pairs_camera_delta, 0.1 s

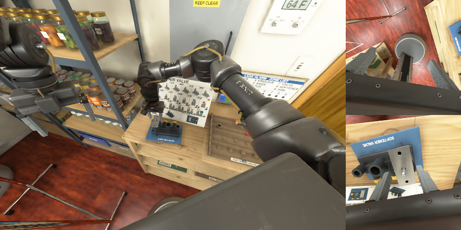R -103 17 685, 0 66 75, -99 -11 10, 54. L -316 26 354, -7 76 65, 82 -33 47, 110. Head -20 48. Camera 1512, 0 -67 -74

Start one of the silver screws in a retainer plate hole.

R: position x=+25 y=-12 z=-19 rotation rx=+0.0 ry=-1.2 rz=-1.3 | L: position x=+0 y=+0 z=+0
